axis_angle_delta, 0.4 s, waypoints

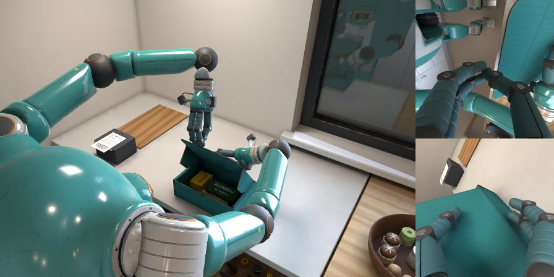R 590 10 104, -1 85 -53, 60 -42 -68, 76, tips 0 -47 146, 12 45 146, -12 46 147. L 453 2 270, -42 -21 -88, 91 -1 -42, 0, tips 0 3 145, 12 -5 146, -12 -5 146. Base. Camera -226 -480 847, 69 46 -56, 56 -83 1

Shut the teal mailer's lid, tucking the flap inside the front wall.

right position: 0.0 -0.4 0.0; rotation: -0.06 1.00 -0.04 1.8; gripper: 7.7; thumb: 0.0 0.0 0.0; index: 0.0 0.0 0.0; middle: 0.0 0.1 0.0
left position: -1.1 0.0 -2.7; rotation: -0.10 -1.00 -0.01 1.8; thumb: 0.0 -0.2 -0.1; index: 0.0 0.1 -0.1; middle: 0.0 0.2 -0.1
